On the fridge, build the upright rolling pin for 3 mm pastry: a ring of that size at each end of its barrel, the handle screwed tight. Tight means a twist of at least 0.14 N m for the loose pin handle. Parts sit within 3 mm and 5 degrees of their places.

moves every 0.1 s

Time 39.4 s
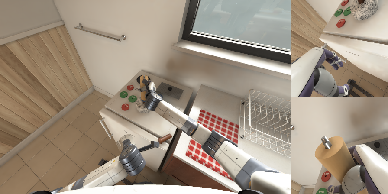C550 R489633386433549557566502575062t516508625i521585625m504584625r488585622l472590609e568620288 L477660299500600500544500410044t515483624i524424625m506424625r490460566l479461560e416636241 E500549

R501499499
R508494493
R517487485
R526481478
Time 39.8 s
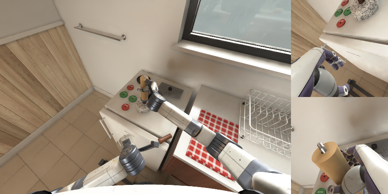C550 R492631383434549557566502575062t516508625i521585625m504584625r488585622l472589609e572621286 L477660299500600500544500410044t515483624i524424625m506424625r490460566l479461560e416636241 E500549

R531479475e535497486
R534482474500501500500e537495485
R535488478499503499500
R532510492497508498500
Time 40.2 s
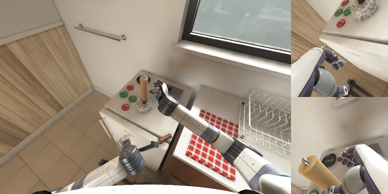C550 R507624373436550558568502573062t516508625i521585625m504584625r488585622l472589609e585620281 L477660299500600500544500410044t515483624i524424625m506424625r490460566l479461560e416636241 E500549

R528532508495513496500
R523547518494515495500e486509497
R521549521495516495500e482507502
R521550521495516495500e479506504
